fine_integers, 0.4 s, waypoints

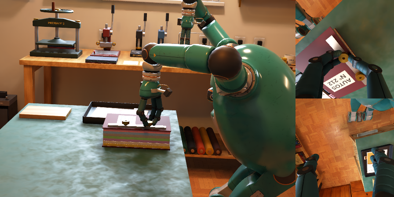R 308 -226 281, 0 0 -100, 0 100 0, 126, tips 0 -75 146, 12 74 147, -12 74 147. L 348 364 96, 1 0 -100, 47 88 0, 14, tips 0 15 144, 12 -15 145, -12 -16 146. Base. Camera 79 1731 538, 19 -95 -25, -98 -21 5
30837,-22579,28061,-21,31397,29,12610,0,-7490,14558,1151,7364,14674,-1152,7364,14674,34819,36417,9628,7536,30434,13,1376,0,1542,14397,1152,-1488,14529,-1151,-1601,14556,0,0,0

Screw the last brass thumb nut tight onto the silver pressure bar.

30856,-22601,28040,-20,31400,34,12610,0,-7487,14559,1152,7361,14675,-1151,7361,14675,35003,36265,9727,19332,24638,151,0,0,-1555,12593,1152,894,13424,-1151,957,13362,-3,4,1
